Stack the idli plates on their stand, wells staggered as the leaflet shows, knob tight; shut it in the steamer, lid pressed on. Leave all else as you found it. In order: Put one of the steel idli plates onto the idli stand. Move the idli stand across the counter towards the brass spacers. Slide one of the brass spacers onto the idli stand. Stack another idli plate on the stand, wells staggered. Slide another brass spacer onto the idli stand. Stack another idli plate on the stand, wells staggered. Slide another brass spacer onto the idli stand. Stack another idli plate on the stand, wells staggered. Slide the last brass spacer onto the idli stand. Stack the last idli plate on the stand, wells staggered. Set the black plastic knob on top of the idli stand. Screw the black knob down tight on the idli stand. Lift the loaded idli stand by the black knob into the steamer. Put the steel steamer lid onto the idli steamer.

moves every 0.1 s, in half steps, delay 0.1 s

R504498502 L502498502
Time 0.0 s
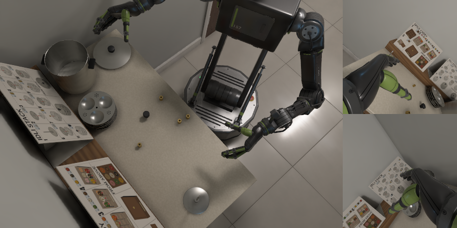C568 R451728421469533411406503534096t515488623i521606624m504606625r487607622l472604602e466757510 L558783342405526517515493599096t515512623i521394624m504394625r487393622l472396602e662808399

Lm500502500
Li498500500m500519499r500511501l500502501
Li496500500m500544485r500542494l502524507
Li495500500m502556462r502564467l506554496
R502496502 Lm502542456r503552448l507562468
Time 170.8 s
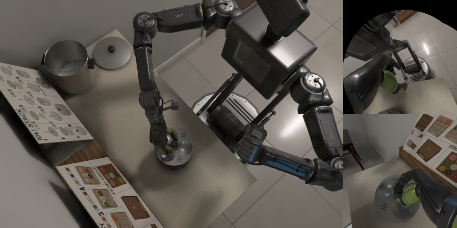C568 R510796340554584489480500402022t516527624i525563625m506565625r490540560l479540554e480748445 L580775335498600497444496417029t515484624i515423626m506457574r490460566l478461559e634739301

R499522506502536502500l500501498
R499522508502542502500e501462506
R499522508502544502500r499501499e500484504
R499522508502544500500
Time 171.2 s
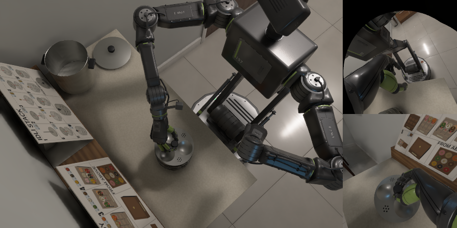C568 R510797340550584477460499408022t516527624i525563625m506564625r491541557l479541552e479741447 L581775335498600497444496417029t515484624i515423626m506457574r490460566l478461559e634739301

R499522506502536500500l500501499
R498520504502528502500r500501499
R498520504502524502500
R498522504502522502500
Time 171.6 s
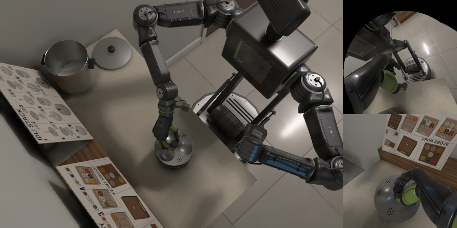C568 R510796340543583465438499421022t516527624i525564625m506564625r490542556l478542551e479742448 L581775335498600497444496417029t515484624i515423626m506457574r490460566l478461559e634739301

R498522504502520500500
R498520504504520500500
R498520504504522502500
R498522504502522502500
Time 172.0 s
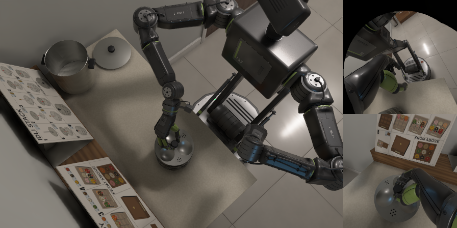C568 R510796340538583460428500431022t516528624i525564625m506564625r490542556l478542551e479744447 L581775335498600497444496417029t515484624i515423626m506457574r490460566l478461559e634739301

R498522504502522502500
R498520504502522502500
R498520502502522502500
R498520502502522500500
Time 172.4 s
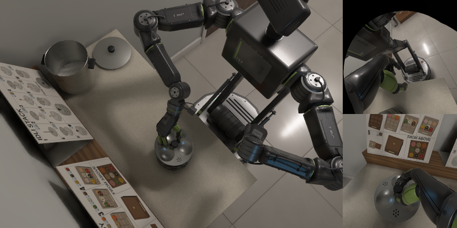C568 R510797340532583455419499442022t516528624i525564625m506564625r490542556l478542551e480746444 L581775335498600497444496417029t515484624i515423626m506457574r490460566l478461559e634739301

R498520504502532502500
R500520504502548502500e516512448
R500520504502546502500
R498520504502532502500
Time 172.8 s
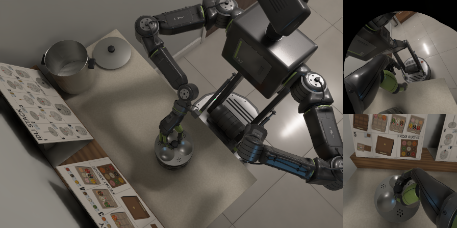C568 R510797341521583449407500463022t515528624i525564625m506564625r490542556l478542551e481747438 L581775335498600497444496417029t515484624i515423626m506457574r490460566l478461559e634739301

R498520504502524502500
R497520504502522502500
R497518504502522500500
R497518504502524500500
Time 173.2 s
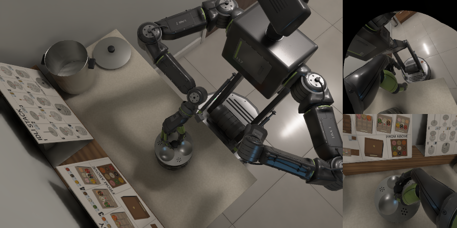C568 R511797341511583445402500480022t515528624i526564626m506565625r490542556l478542551e484748432 L581775335498600497444496417029t515484624i515423626m506457574r490460566l478461559e634739301

R498500500500498500500
hold
hold
hold
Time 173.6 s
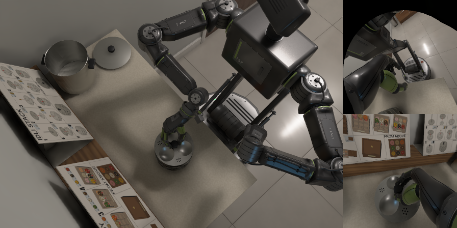C568 R511797340510583445401501483022t514528624i525564626m505565626r490542556l478542551e484748431 L581775334498600497444497417029t515484624i515423626m506457574r490460566l478461559e634739301

hold
R500496504
R500486504
R500466504
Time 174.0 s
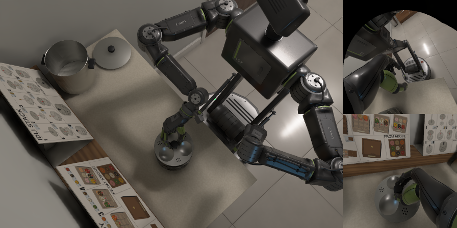C568 R510796340510583445401500483022t515528624i525564626m505565626r490542556l478542551e484748431 L580775334498600497444497417029t515484624i515423626m506457574r490460566l478461559e634739301

R497442504
R480422521498508500500
R461416541498514500500
R440424558498520502500
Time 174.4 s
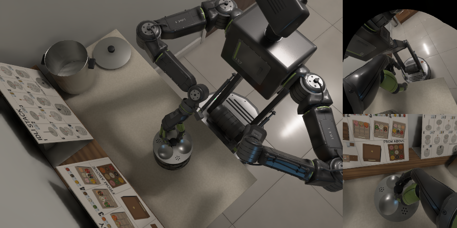C568 R508787342509583445401501485022t514528624i525564626m505565626r490542556l478542551e483743433 L580775334498600497444497417029t515484624i515423626m506457574r490460566l478461559e634739301

R426440569500524500500
R422446572500526500500
R424446570500528500500
R426446567500528500500
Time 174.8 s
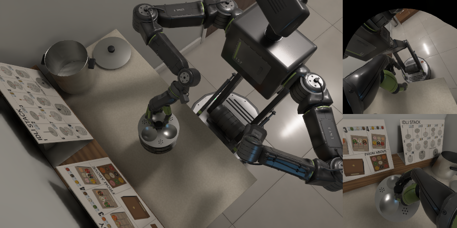C568 R493774355499583445400500502022t513528624i525564626m505565626r490542556l478542551e480736447 L580775335498600497444497417029t515484624i515423626m506457574r490460566l478461559e634739301

R426446567500526500500
R424446570500526502500
R424446570500526502500
R426446569500526500500
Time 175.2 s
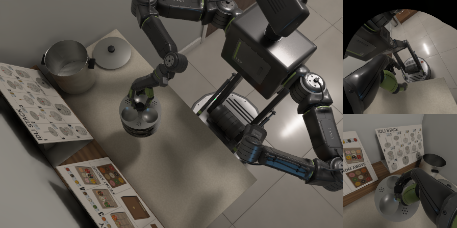C568 R477765368490583446402501520022t513528624i525564626m505565626r490542556l478542551e479733461 L580775334498600497444497417029t515484624i515423626m506457574r490460566l478461559e635739301

R426446569500528500500
R426446567498528502500
R426448567500526502500t506532487m500482491r500501500
R424452568500526502500
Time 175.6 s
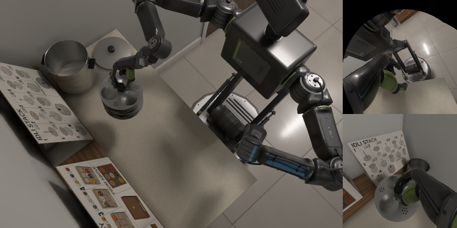C568 R459755383479584449408501540022t513528624i525564626m505566626r490542556l478542551e480731472 L580775335498600497444497417029t515484624i515423626m506457574r490460566l478461559e634739301

R424458568500526502500e507490527
R422470568500526502500e507492525
R418480568500528500500
R415488567500528500500
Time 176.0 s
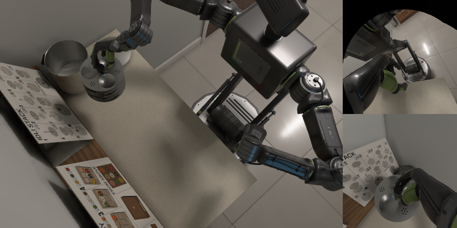C568 R441747397469584455418500557022t514528624i525564626m505565625r490543556l478542551e482729479 L580775335498600497444497417029t515484624i515423626m506457574r490460566l478461559e634739301

R415492567500528502500
R417494566500526502500
R418494568500526504500
R415492567500528504500
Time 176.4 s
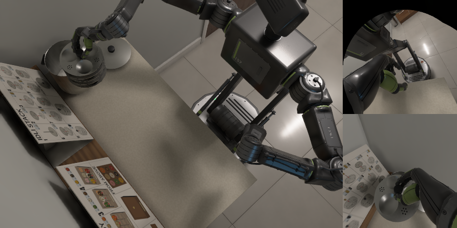C568 R418746414460584463433501574022t514528624i525564626m505565625r490543556l478542551e482730481 L580775335498600497444496417029t515484624i515423626m506457574r490460566l478461559e634739301

R415492567500528502500
R417492564500526502500
R421492560500526504500
R439490546500520504500
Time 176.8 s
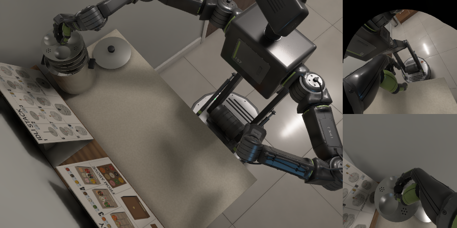C568 R398747430453584472450501586022t514528624i525564626m505565625r490543556l478542551e481730477 L580775335498600497444496417029t515484624i515423626m506457574r490460566l478461559e634739301

R463488531500514502500
R487488512
hold
hold
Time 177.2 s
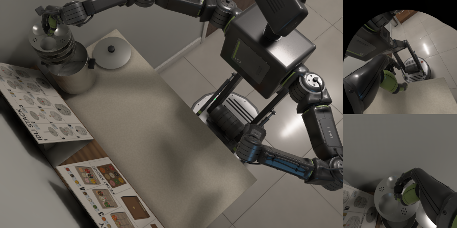C568 R387747438451584478460501592022t514528624i525564626m505565625r490543556l478542551e480729471 L580775335498600497444496417029t515484624i515423626m506457574r490460566l478461559e635739301

R508490497500500502500
hold
hold
R506492499500500502500
